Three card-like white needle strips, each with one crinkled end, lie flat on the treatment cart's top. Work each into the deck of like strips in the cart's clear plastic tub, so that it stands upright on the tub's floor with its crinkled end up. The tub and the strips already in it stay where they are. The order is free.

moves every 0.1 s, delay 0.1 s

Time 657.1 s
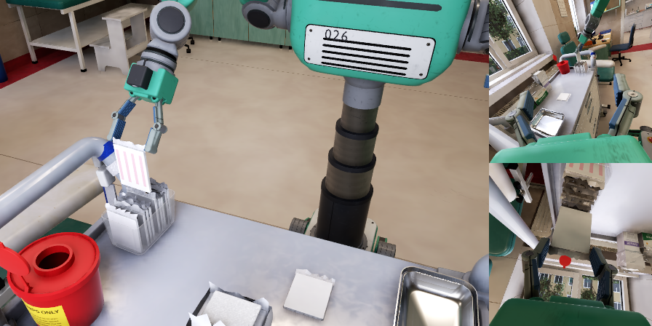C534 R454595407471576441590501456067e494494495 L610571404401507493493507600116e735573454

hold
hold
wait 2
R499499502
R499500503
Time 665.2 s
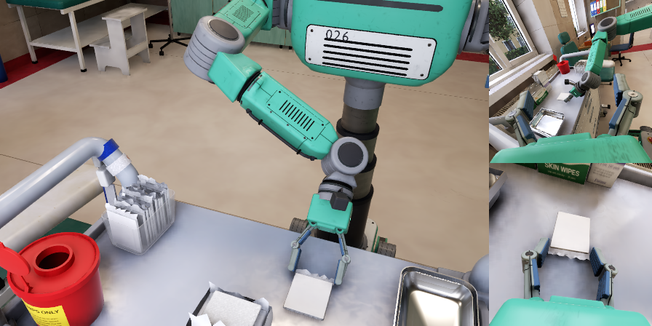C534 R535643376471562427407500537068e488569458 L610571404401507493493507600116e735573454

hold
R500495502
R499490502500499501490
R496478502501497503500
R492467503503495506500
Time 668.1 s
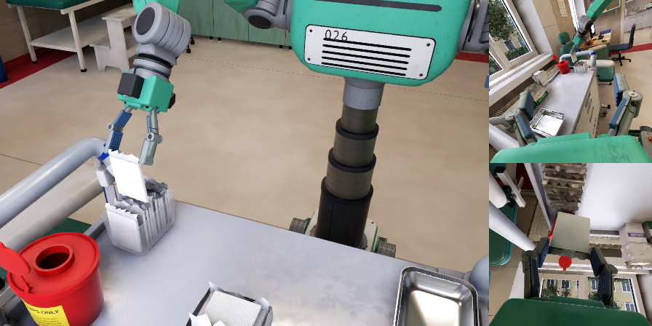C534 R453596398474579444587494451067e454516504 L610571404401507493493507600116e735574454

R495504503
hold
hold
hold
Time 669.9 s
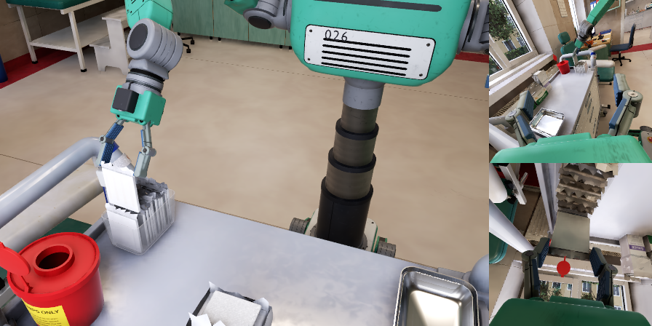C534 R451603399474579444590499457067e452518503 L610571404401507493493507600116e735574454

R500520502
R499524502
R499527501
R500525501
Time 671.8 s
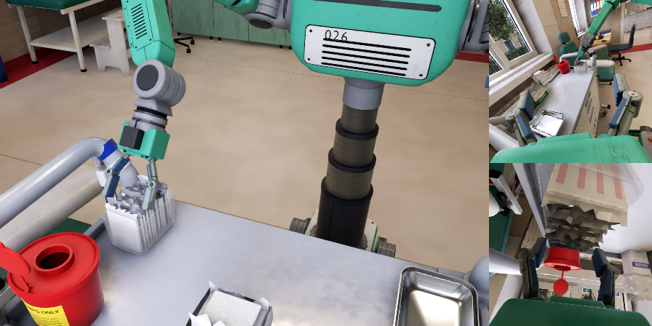C534 R451619399474579444590499457076e451526497 L610571404401507493493507600116e735574455

R506467515
R510459525e499477528
R515457534
R520460543
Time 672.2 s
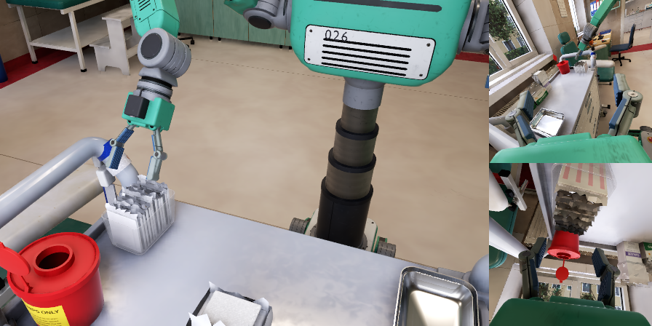C534 R454605406474578444590499457076e451518505 L610571404400507493493507600116e735574455

R522465548500500500500
R521471546
R518477540
R513485529
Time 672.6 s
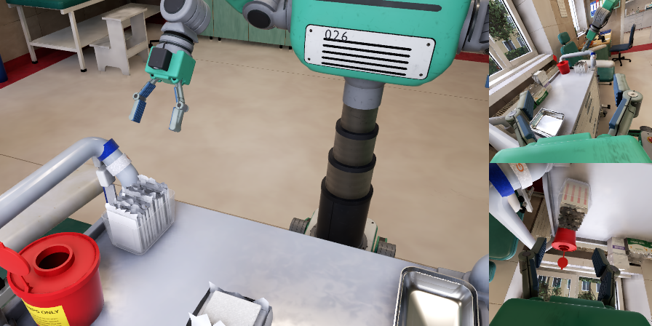C534 R463592424474578443590499457076e451508523 L610571404400507493493507600116e735574454

R508491519
R504496510
R501498504
hold
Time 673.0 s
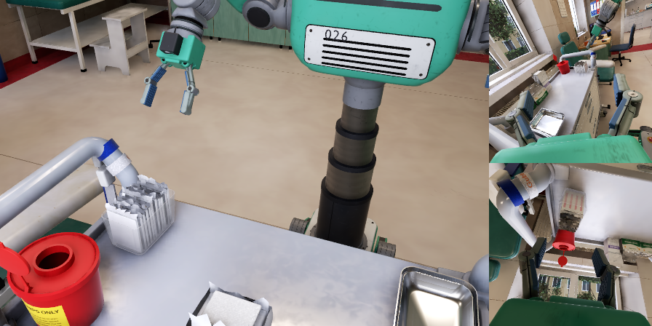C534 R466588431474578444590499457076e452506531 L610571404401507493493507600116e735574454

hold
hold
hold
hold
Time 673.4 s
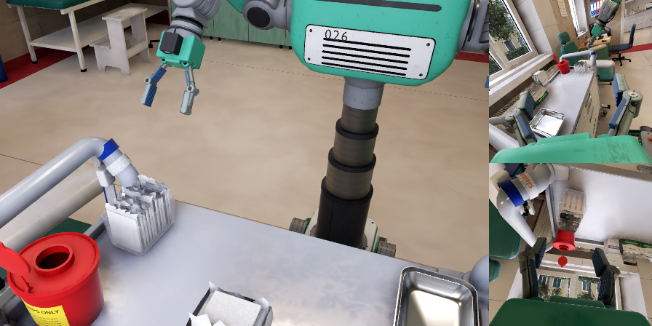C534 R466588431474578444590499457076e452505531 L610571404401507493493507600116e735574454

hold
hold
hold
hold
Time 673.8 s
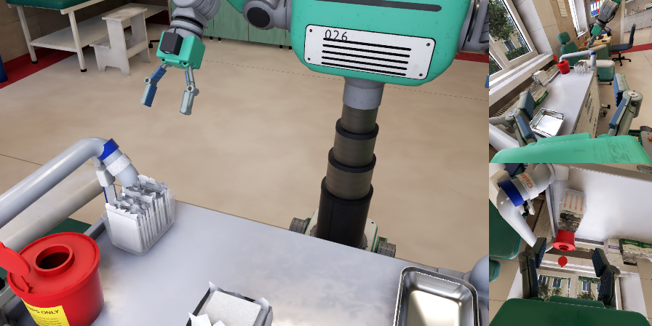C534 R466588431474578444590499457076e452505531 L610571404401507493493507600116e735574454

done
